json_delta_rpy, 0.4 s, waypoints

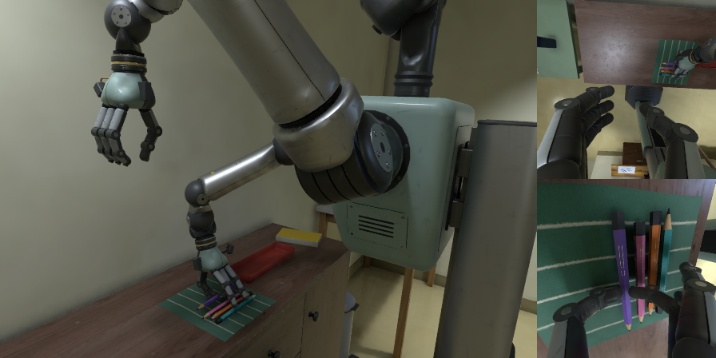R 505 4 816, -32 -1 -95, -95 -3 32, 7, tips 0 -14 129, 23 80 145, 0 10 130, -23 78 144. L 475 289 1255, 0 0 -100, 0 -100 0, 36, tips 0 28 145, 23 -26 147, 0 -26 147, -23 -26 147. Base. Camera -110 682 1359, 55 -81 -21, -82 -57 5

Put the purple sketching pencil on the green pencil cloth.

{"right": {"position": {"x": 0.2, "y": -0.3, "z": -10.6}, "grip": 0.00, "thumb": {"thumb_x": 0.0, "thumb_y": 4.1, "thumb_z": -2.4}, "index": {"index_x": 0.0, "index_y": 0.6, "index_z": -0.3}, "middle": {"middle_x": 0.0, "middle_y": -7.0, "middle_z": -4.0}, "ring": {"ring_x": 0.0, "ring_y": 0.1, "ring_z": -0.1}}, "left": {"position": {"x": -0.1, "y": 0.3, "z": 0.0}, "thumb": {"thumb_x": 0.0, "thumb_y": 0.4, "thumb_z": 0.1}, "index": {"index_x": 0.0, "index_y": -0.3, "index_z": 0.1}, "middle": {"middle_x": 0.0, "middle_y": -0.4, "middle_z": 0.1}, "ring": {"ring_x": 0.0, "ring_y": -0.4, "ring_z": 0.1}}, "base": {"forward": 0.0, "left": -0.1, "turn_left": 0.0}}
